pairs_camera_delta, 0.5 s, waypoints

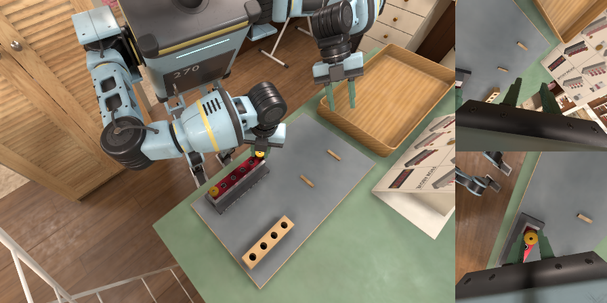R 95 4 685, 5 52 85, 98 12 -13, 26. L 309 -127 629, 32 85 41, 85 -6 -53, 38. Base. Camera 702, -5 -52 -85

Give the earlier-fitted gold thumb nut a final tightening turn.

R: rotation rx=+0.0 ry=+0.3 rz=+0.5 grip=+12 | L: position x=+0 y=+0 z=+0 | base forward=+0 left=+0 turn_left=+0.0
